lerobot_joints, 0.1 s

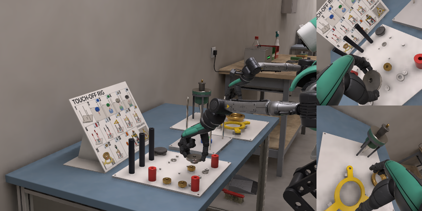R joints 91 67 -78 125 -127 96 -92, 487 -262 137, 0 -1 -100, 83 -56 0, 96, tips 15 -12 123, 21 106 124, 4 106 125, -13 107 122, -28 104 102. L joints 72 103 -73 129 75 -45 24, 424 364 85, 0 1 -100, -99 16 0, 51, tips 16 -14 124, 24 -80 125, 6 -80 125, -10 -42 57, -21 -41 51. Torso joints 225. Base. Camera -87 1592 587, 46 -86 -24, -88 -47 1
{"right_j1.pos": 90.9, "right_j2.pos": 66.5, "right_j3.pos": -78.5, "right_j4.pos": 124.9, "right_j5.pos": -127.1, "right_j6.pos": 95.7, "right_j7.pos": -92.0, "right_grip.pos": 100, "right_thumb_x.pos": 15.0, "right_thumb_y.pos": -12.0, "right_thumb_z.pos": 123.1, "right_index_x.pos": 21.1, "right_index_y.pos": 105.7, "right_index_z.pos": 124.2, "right_middle_x.pos": 4.0, "right_middle_y.pos": 106.3, "right_middle_z.pos": 125.3, "right_ring_x.pos": -12.5, "right_ring_y.pos": 106.7, "right_ring_z.pos": 121.6, "right_little_x.pos": -28.1, "right_little_y.pos": 104.4, "right_little_z.pos": 102.2, "left_j1.pos": 72.1, "left_j2.pos": 103.1, "left_j3.pos": -72.8, "left_j4.pos": 128.6, "left_j5.pos": 74.6, "left_j6.pos": -45.1, "left_j7.pos": 23.9, "left_grip.pos": 53, "left_thumb_x.pos": 15.7, "left_thumb_y.pos": -14.2, "left_thumb_z.pos": 124.5, "left_index_x.pos": 24.2, "left_index_y.pos": -79.8, "left_index_z.pos": 125.3, "left_middle_x.pos": 5.9, "left_middle_y.pos": -80.3, "left_middle_z.pos": 124.9, "left_ring_x.pos": -9.7, "left_ring_y.pos": -41.6, "left_ring_z.pos": 56.6, "left_little_x.pos": -21.5, "left_little_y.pos": -40.9, "left_little_z.pos": 51.5, "t1.pos": 225.2, "forward.pos": 0.0, "left.pos": 0.0, "turn_left.pos": 0.0}

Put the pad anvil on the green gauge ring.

{"right_j1.pos": 90.8, "right_j2.pos": 66.5, "right_j3.pos": -78.5, "right_j4.pos": 124.8, "right_j5.pos": -127.1, "right_j6.pos": 95.6, "right_j7.pos": -92.1, "right_grip.pos": 100, "right_thumb_x.pos": 14.9, "right_thumb_y.pos": -12.0, "right_thumb_z.pos": 123.1, "right_index_x.pos": 21.1, "right_index_y.pos": 105.6, "right_index_z.pos": 124.3, "right_middle_x.pos": 3.9, "right_middle_y.pos": 106.3, "right_middle_z.pos": 125.3, "right_ring_x.pos": -12.6, "right_ring_y.pos": 106.7, "right_ring_z.pos": 121.6, "right_little_x.pos": -28.2, "right_little_y.pos": 104.3, "right_little_z.pos": 102.2, "left_j1.pos": 74.4, "left_j2.pos": 97.1, "left_j3.pos": -67.0, "left_j4.pos": 130.9, "left_j5.pos": 73.4, "left_j6.pos": -54.7, "left_j7.pos": 30.9, "left_grip.pos": 38, "left_thumb_x.pos": 17.0, "left_thumb_y.pos": -35.1, "left_thumb_z.pos": 121.2, "left_index_x.pos": 22.9, "left_index_y.pos": -69.3, "left_index_z.pos": 124.2, "left_middle_x.pos": 5.9, "left_middle_y.pos": -69.9, "left_middle_z.pos": 122.8, "left_ring_x.pos": -10.5, "left_ring_y.pos": -42.3, "left_ring_z.pos": 56.0, "left_little_x.pos": -21.1, "left_little_y.pos": -40.7, "left_little_z.pos": 51.7, "t1.pos": 225.2, "forward.pos": 0.0, "left.pos": 0.0, "turn_left.pos": 0.0}
